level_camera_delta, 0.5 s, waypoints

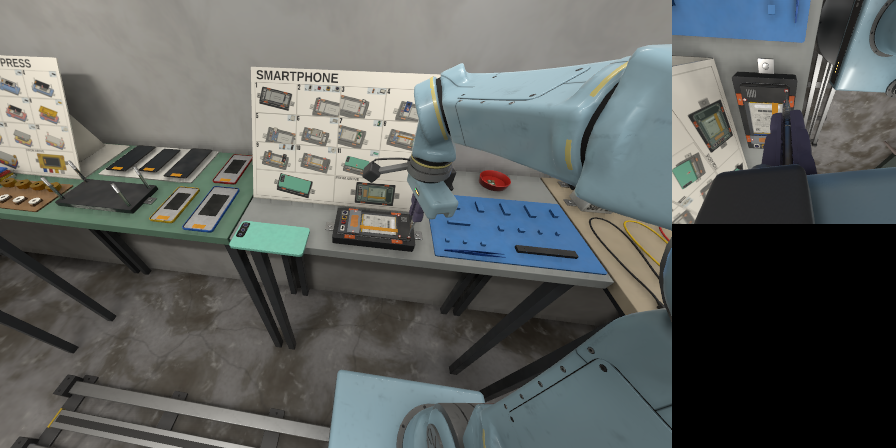R 152 327 350, 2 100 0, 13 0 -99, 7. Base. Head 8 46. Camera 426, 0 72 70, 100 0 0

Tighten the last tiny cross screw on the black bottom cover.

R504505499500616500494 B500500500
